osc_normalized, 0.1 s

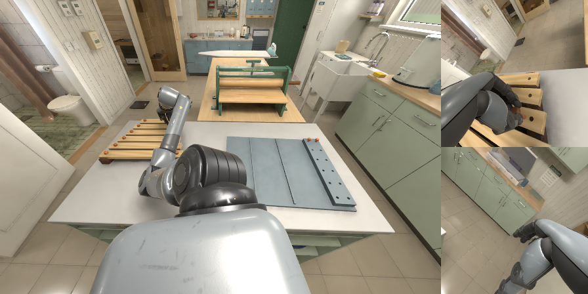R 585 -68 337, 0 0 -100, 100 0 0, 96, tips 17 -13 122, 29 106 123, 6 107 125, -18 107 121. L -132 772 114, 0 0 -100, 60 -80 0, 8, tips 16 -35 123, 25 -59 124, 6 -60 124, -14 -43 56. Base. Head 83 45. Camera 60 81 585, 9 71 -70, 99 -12 0

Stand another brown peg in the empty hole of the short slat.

[0.000, 0.000, 0.000, 0.000, 0.000, 0.000, -1.00, 0.000, 0.000, 0.000, 0.000, 0.000, 0.000, 0.000, 0.000, 0.000, 0.000, 0.000, 0.000, 0.004, 0.003, -0.013, 0.000, 0.000, 0.000, 1.00, 0.000, 0.000, 0.000, 0.000, 0.000, 0.000, 0.000, 0.000, 0.000, 0.000, 0.000, 0.000, 0.000, 0.000, 0.000, 0.000, 0.000]
